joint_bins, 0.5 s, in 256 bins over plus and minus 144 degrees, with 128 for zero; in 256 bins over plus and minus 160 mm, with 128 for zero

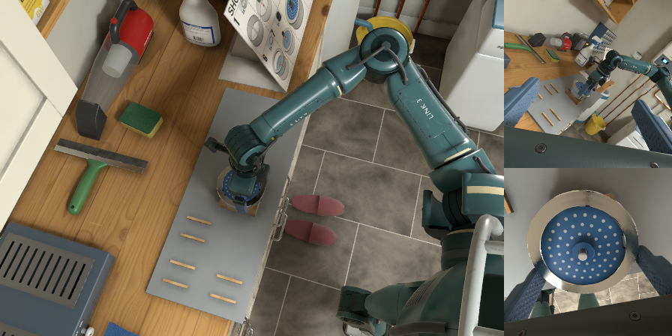R joints 111 51 -120 100 -78 75 49, 468 -273 80, -1 0 -100, -10 -99 0, 107. L joints 26 31 16 117 -75 81 -5, 430 201 298, 35 -94 -7, -84 -34 42, 110. Torso joints 419. Base. Camera 354 106 1064, 11 -39 -91, -98 -19 -4

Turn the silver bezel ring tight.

128 127 128 128 128 128 138 237 128 128 128 128 128 128 128 255 128 128 128 128
